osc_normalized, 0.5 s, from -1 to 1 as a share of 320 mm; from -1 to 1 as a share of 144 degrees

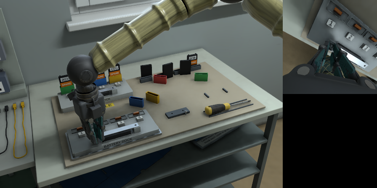R 720 189 78, 0 0 -100, -7 -100 0, 15. Base. Camera 71 503 667, 66 -52 -54, -64 -76 -5

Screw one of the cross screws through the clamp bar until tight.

[0.018, -0.031, -0.001, 0.002, 0.003, 0.393, 0.73, 0.000, 0.000, 0.000]
